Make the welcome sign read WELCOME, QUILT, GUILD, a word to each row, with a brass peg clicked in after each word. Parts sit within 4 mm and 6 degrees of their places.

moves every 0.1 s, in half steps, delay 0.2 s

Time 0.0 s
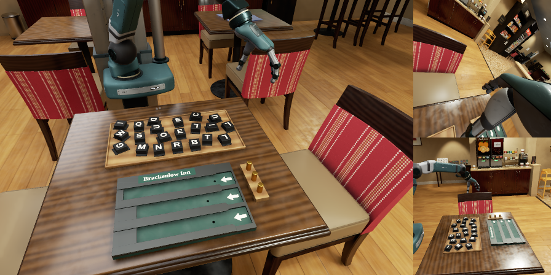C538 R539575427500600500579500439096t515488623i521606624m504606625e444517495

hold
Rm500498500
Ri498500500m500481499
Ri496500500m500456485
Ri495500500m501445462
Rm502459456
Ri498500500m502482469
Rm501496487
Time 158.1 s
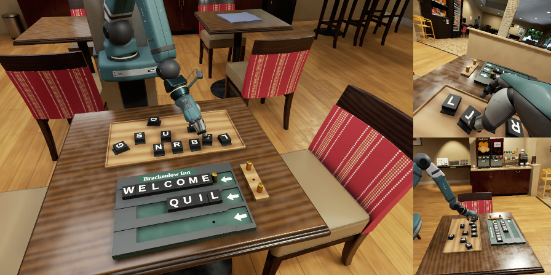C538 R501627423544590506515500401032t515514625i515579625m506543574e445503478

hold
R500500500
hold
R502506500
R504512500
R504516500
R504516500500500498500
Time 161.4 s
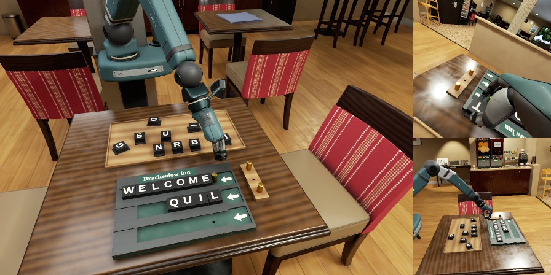C538 R514623386521596516525510404021t515522625i515572625m506544565e452521462

R528516408503490512500
R519518437501492508500
R511516461502496504500
R506506480
R501502492498500500500
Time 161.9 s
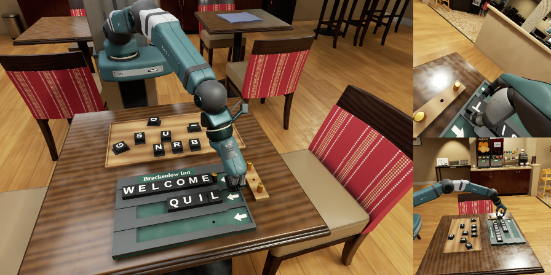C538 R521626363507597522532519407021t515522625i515572625m506544565e458551449

hold
hold
R502508498502500502500
R504518498506500504500
R502522500
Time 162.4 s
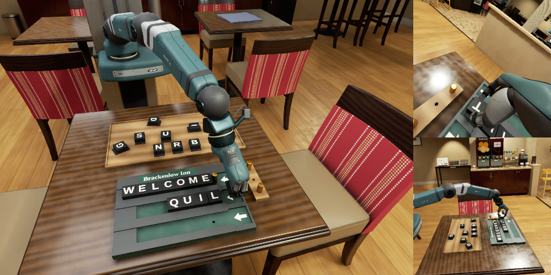C538 R521627361506597522532519407021t515522625i515572625m506544565e458554448

R500518500502500502500
R500510500
R500506496500500500500
R502502496498500498500
R500502496496500498500
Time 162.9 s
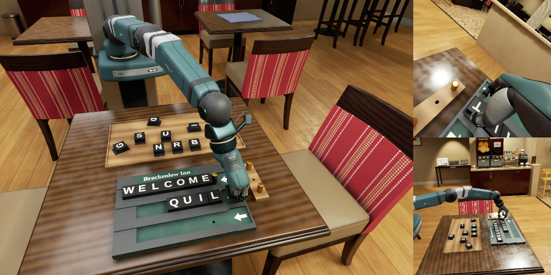C538 R522631361505597524532522408021t515522625i515572625m506544565e459561447

R500502498491500493500
R496504502487500491500
R491506507483500491500
R490508505483498491500
R490506503488498495500
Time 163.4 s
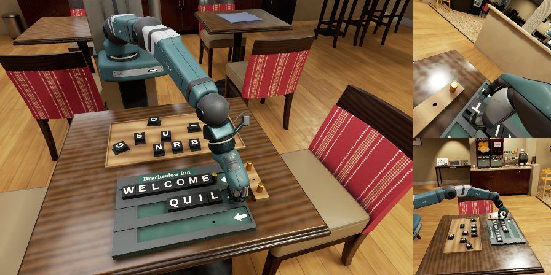C538 R521631361510598516533511406021t515521625i515570625m506544565e457549449

R492506501494498498500
R492506501496498500500
R492506501496500500500
R496504500498500500500
R498502500
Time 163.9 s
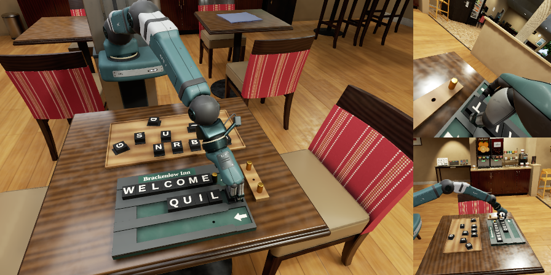C538 R520633361513599509535504406021t515522625i515571625m506544565e456544450

hold
hold
R490500497
R480498496502502502500
R460498493502502504500
R447498488500500506500
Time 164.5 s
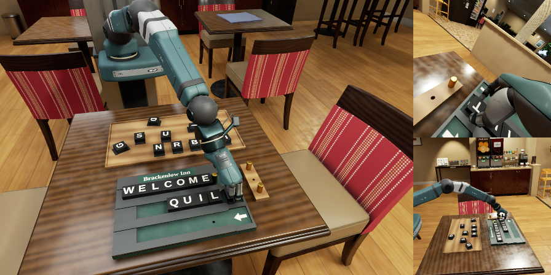C538 R517633360513599508534504406021t515522625i515571625m506544565e455543450

R441500487498500506500
R443500487498500506500
R449500490
R455498490500500506500
R459500491
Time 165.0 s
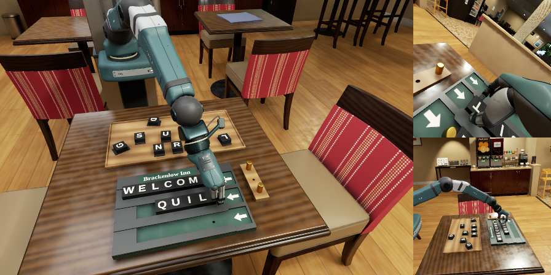C538 R505633358508599507534504406021t515522625i515571625m506544565e450538449

R465500491500500504500
R472500494498500504500
R480500496
R488500497
hold
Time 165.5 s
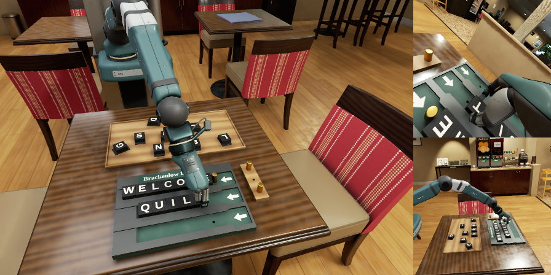C538 R496633356505600506534504406021t515522625i515571625m506544565e446536448

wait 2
R500500500500500500500t500504499i500497499
Rt499500500i500499500
R500498500t500498500i500502500
R500496500t500496500i500504500
R500486500t500496500i500504500
R504476500i500502500m500500501
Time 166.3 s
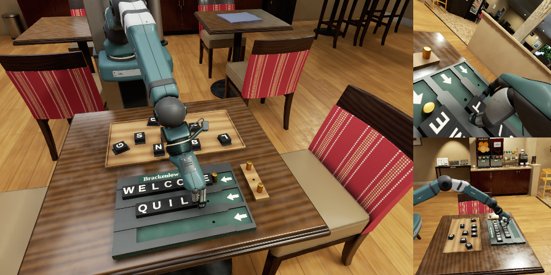C538 R495632356505600506534504406024t516520625i515574625m506544565e446536448

R516466503500500498500m500499505
R531462509498498496500t499507500i500495500m500499509
R553468512499498494500
R573480518499496492500i500495500
R591494522499496492500t500504499i500496499
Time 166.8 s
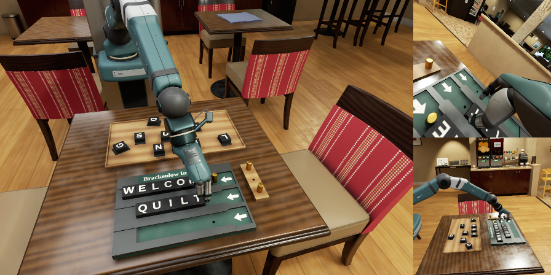C538 R503624358508600505535502406019t515523625i515572625m506543573e448533451

R599498522497496490500t500507499i500493499m500500498
R602500523497496488500t500500499i500499500m500500501
R602500523497496488500t500498500
R591500522499498488500
R577500518499498490500
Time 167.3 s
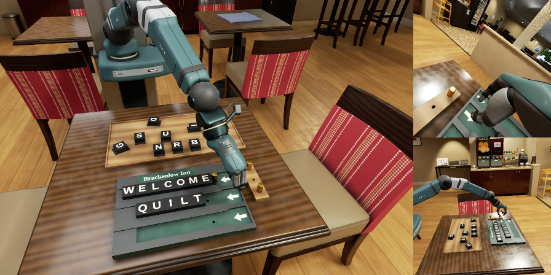C538 R529623363517598504539497408015t515525624i516569625m506543574e457539453

R553502514499498494500
R533500509498498496500
R516500503
hold
hold
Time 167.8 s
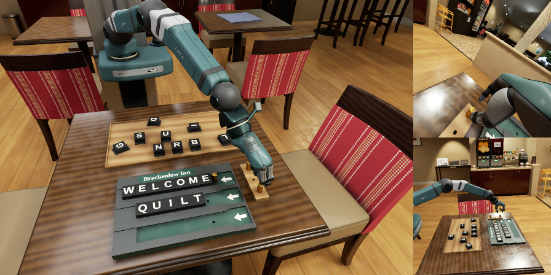C538 R539624365521598503539495408016t515525624i516569625m506543575e462545454

R500500502
hold
hold
R500510500
R498522500
R498528500
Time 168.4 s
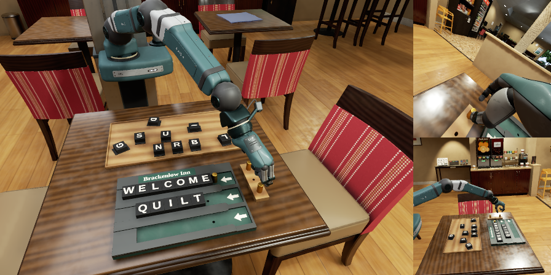C538 R539624365521598503539495408016t515525624i516569625m506543575e463545454

R498528500
R500522500t500504499i500496499m500500499
R500516500t500502500i500498500m500501500
R500508500t500504499i500497499m500500499
Rt501508499i501493499m500500497
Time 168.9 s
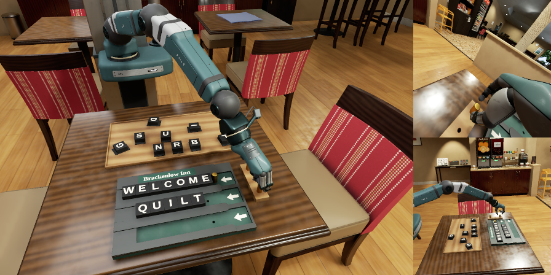C538 R539630365521598503539495408014t515526624i516567625m506543574e463548453

Rt500501500i500499500m499500500
Rt500503500i500496500m500500499
Rt499501501i499499501m500500502
hold
Rt500502501i500497501
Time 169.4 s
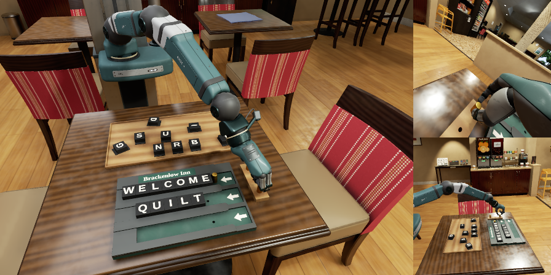C538 R539631365521598503539495408006t515531624i516562625m506543573e463548453

Rt500504500i500496500
Rt500505500i501495500
Rt500503499i500496499
Rt500507498i501492497m500500498
Rt501512496i502487495m500500497
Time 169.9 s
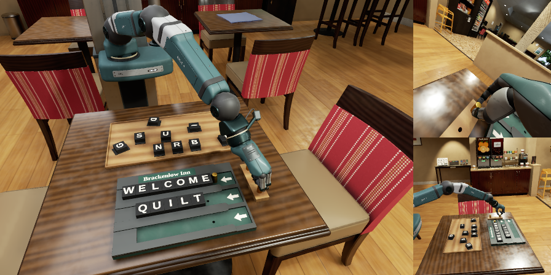C538 R539631365521598503539495408004t515533625i516561626m506543574e463548453

Rt501513495i502487495m500500497
Rt502514496m500500497
Rm500500497
Rm500500497
Rm500500497
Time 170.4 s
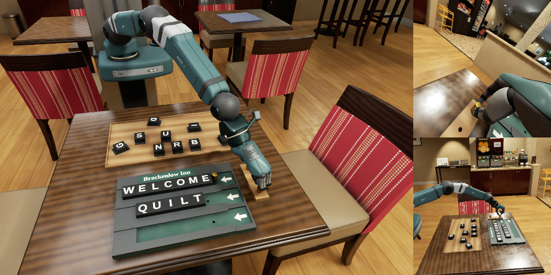C538 R539631365521598503539495408003t515534624i516559625m506544570e463548453

hold
Rm500500497
R500496500
R500492500m500500497
R500484500
R498480500
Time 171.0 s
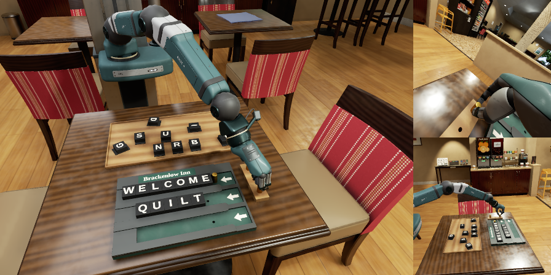C538 R539630365521598503539495408003t515534624i516559625m507544565e463548453

R486480497500502500500m500501498
R470480494500504500500
R445476487500508500500
R421476483500512500500
R403484480500514500500
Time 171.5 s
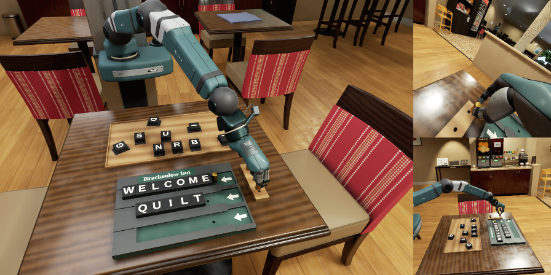C538 R535626365521598503538495407003t515534624i516559625m507545563e460541454

R396494477500514500500
R400506478500514500500
R407514480500512500500
R431518486500510502500
R455514490500506500500
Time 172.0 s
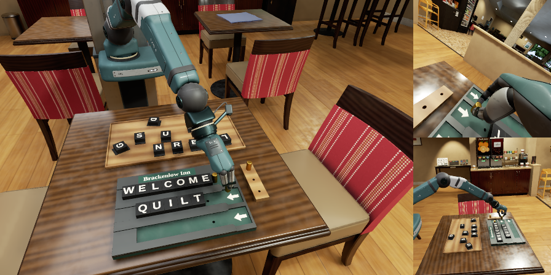C538 R509624359522598500525494403003t515534624i516559625m507545562e449531453

R478510494
hold
hold
hold
R496504500500502500500
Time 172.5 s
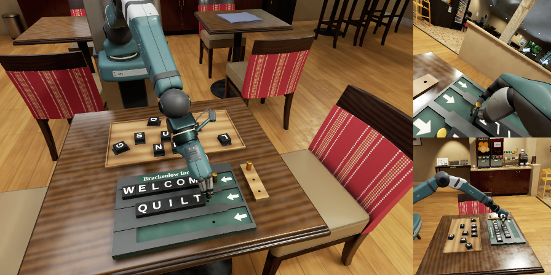C538 R503626358522598499522494403003t515534624i516559625m507545562e447531452

R496510500
R496512500
R498510500
R500506500
R500504500
R500504500
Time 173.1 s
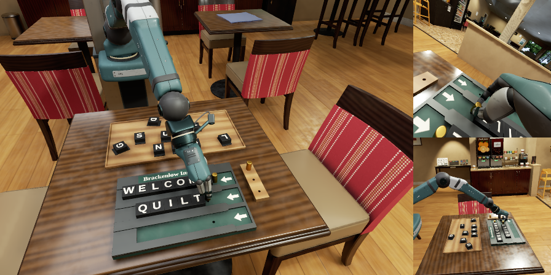C538 R502629357522598499521494402003t515534624i516559625m507545562e447532451

hold
hold
hold
R500504500t502516494i503486495
R500506500
R500506500i502485495
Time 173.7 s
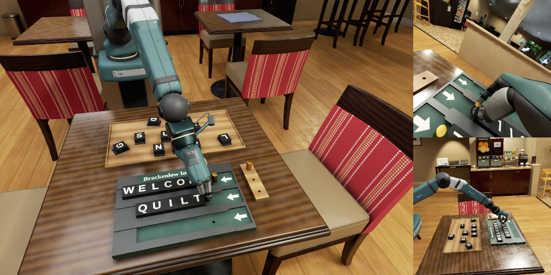C538 R502629357522598499521494402003t515534624i516559625m507545562e447532451

R500506500
hold
hold
Rt502517494i503481493
R500508502t502522491i504476490
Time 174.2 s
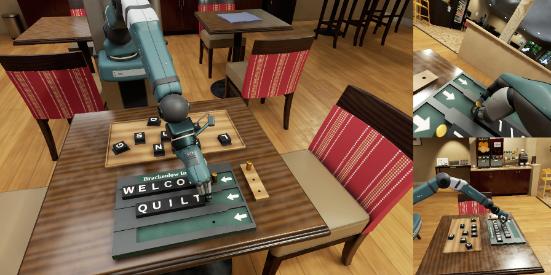C538 R502630357522597499521494402002t515535624i515560626m507545562e447532451

R500512502t503523491
R500518500
R500522500i498476489
R500526500t506521492i497476489
R500528500502500500500t508520492i497475488
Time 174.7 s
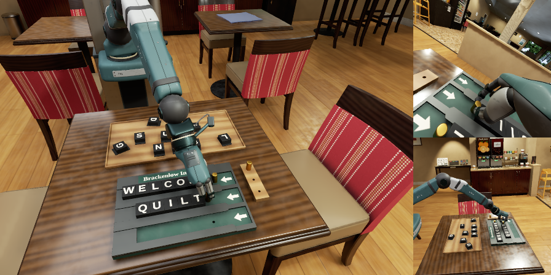C538 R502631357522597498521493403000t512537623i524559626m507545562e447533450

R500526500i500475489
Rt506522492
hold
hold
R498516500t505520493i504479491
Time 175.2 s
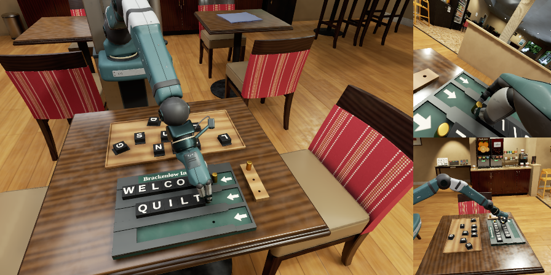C538 R502632357523597498521493403001t512535623i516559625m507545562e448534450

R498510500t505519494i503480492
R498502500t505517494i503481492
R496496500i503482493
R496496500t505516495i503483494
R498496500
R498496500t505515495i503483494
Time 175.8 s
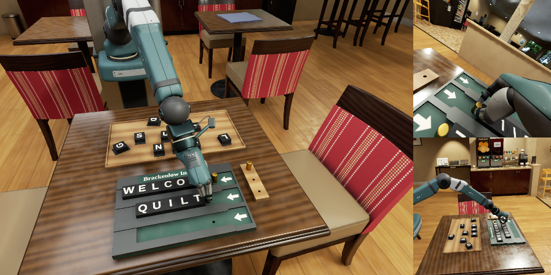C538 R502632357522598499521494402002t512535623i516559625m507545562e448533450

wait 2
R498498500t502508498i501492497
Rt499500500i499500500
Rt500498500i500502500
R498496500t500499500i500501500
R498490500t500498500i500502500
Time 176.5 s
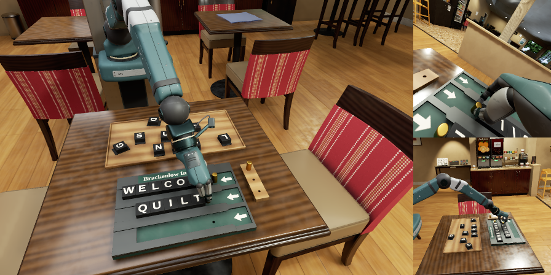C538 R502631357522598499521494402005t512533624i515561626m507545562e447533450

R498484502t500496500i499504500m500500501
R489476509498498502500t501484500i499516499m500500502
R476474520496494506500t503483500i500517499m500499507
R461480533493490509500
R446490546493486515500t502494500i500505500m500500506
